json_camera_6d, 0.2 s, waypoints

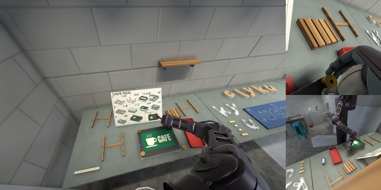R 213 243 794, 0 75 67, 76 -43 49, 21, tips 11 24 105, 21 56 106, 6 58 106, -8 34 55, -18 32 50. Base. Head -28 42. Camera 1607, 0 -74 -67
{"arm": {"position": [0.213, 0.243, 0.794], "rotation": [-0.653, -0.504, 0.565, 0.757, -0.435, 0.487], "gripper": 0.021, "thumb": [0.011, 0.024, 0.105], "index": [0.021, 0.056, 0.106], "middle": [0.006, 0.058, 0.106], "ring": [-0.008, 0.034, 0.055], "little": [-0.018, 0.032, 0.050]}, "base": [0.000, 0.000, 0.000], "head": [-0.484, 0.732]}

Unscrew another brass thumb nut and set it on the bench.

{"arm": {"position": [0.212, 0.243, 0.795], "rotation": [-0.855, -0.348, 0.384, 0.518, -0.574, 0.634], "gripper": 0.000, "thumb": [0.014, 0.037, 0.101], "index": [0.019, 0.050, 0.104], "middle": [0.005, 0.049, 0.103], "ring": [-0.008, 0.034, 0.053], "little": [-0.017, 0.032, 0.048]}, "base": [0.000, 0.000, 0.000], "head": [-0.483, 0.733]}
